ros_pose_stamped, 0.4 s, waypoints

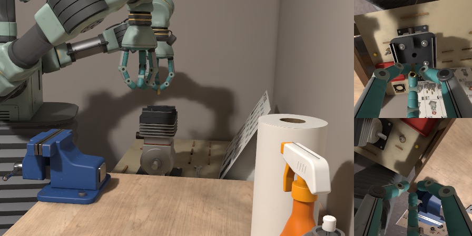R 400 -216 348, 0 0 -100, -25 -97 0, 16, tips 0 -16 147, 14 9 147, -14 8 146. L 478 20 312, 0 1 -100, -12 99 1, 7, tips 0 11 146, 10 -6 146, -10 -6 145. Base. Camera 314 -1334 494, 16 97 -21, 99 -16 3
right_pose: {position: {x: 0.3996, y: -0.2161, z: 0.3485}, orientation: {x: -0.992, y: 0.128, z: 0.002, w: 0.001}}
right_gripper: {position: 0.0164}
right_thumb: {thumb_x: 0.0000, thumb_y: -0.0163, thumb_z: 0.1466}
right_index: {index_x: 0.0140, index_y: 0.0087, index_z: 0.1467}
right_middle: {middle_x: -0.0136, middle_y: 0.0079, middle_z: 0.1463}
left_pose: {position: {x: 0.4781, y: 0.0203, z: 0.3115}, orientation: {x: 0.060, y: -0.998, z: -0.003, w: 0.001}}
left_gripper: {position: 0.0071}
left_thumb: {thumb_x: 0.0000, thumb_y: 0.0108, thumb_z: 0.1456}
left_index: {index_x: 0.0102, index_y: -0.0059, index_z: 0.1457}
left_middle: {middle_x: -0.0105, middle_y: -0.0060, middle_z: 0.1455}
base: {forward: 0.0000, left: 0.0000, turn_left: 0.000}

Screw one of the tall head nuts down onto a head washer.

right_pose: {position: {x: 0.3995, y: -0.2163, z: 0.3485}, orientation: {x: -0.992, y: 0.128, z: 0.002, w: 0.002}}
right_gripper: {position: 0.0162}
right_thumb: {thumb_x: 0.0000, thumb_y: -0.0164, thumb_z: 0.1466}
right_middle: {middle_x: -0.0138, middle_y: 0.0078, middle_z: 0.1463}
left_pose: {position: {x: 0.5061, y: -0.0171, z: 0.2691}, orientation: {x: 0.258, y: -0.966, z: -0.001, w: -0.005}}
left_gripper: {position: 0.0000}
left_thumb: {thumb_x: 0.0000, thumb_y: -0.0023, thumb_z: 0.1376}
left_index: {index_x: -0.0062, index_y: 0.0041, index_z: 0.1347}
left_middle: {middle_x: 0.0065, middle_y: 0.0037, middle_z: 0.1346}
base: {forward: -0.0001, left: -0.0001, turn_left: 0.000}
